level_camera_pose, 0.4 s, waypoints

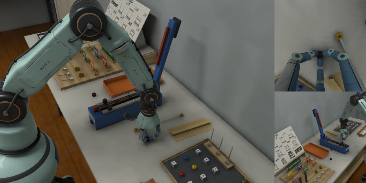R 45 846 753, 0 100 0, 60 0 80, 16, tips 0 -16 146, 14 8 146, -13 8 146. Base. Camera 863, 0 62 78, 100 0 0
R511712438500600500560500580016t500500500i500500500m500500500 B500500500

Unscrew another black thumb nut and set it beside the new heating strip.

R511712438500600500560500580026t500495500i504502501m495503500
